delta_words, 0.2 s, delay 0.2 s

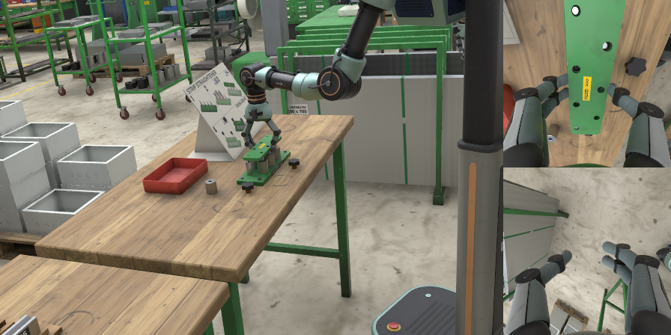R 834 547 2459, 10 94 32, 6 32 -95, 45, tips 0 -31 146, 12 30 147, -12 30 147. L -34 637 1802, 1 100 0, 93 -1 -38, 52, tips 0 37 145, 12 -32 147, -12 -32 147. Base. Camera 722, -4 37 93, 99 11 0

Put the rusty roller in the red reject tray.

R right 1 near 1 tipaway 0 open 1t500499500i500500500m500500500 L right 24 up 33 near 10 tipaway 0 close 15t500473493i500524493m500524494 B500500500
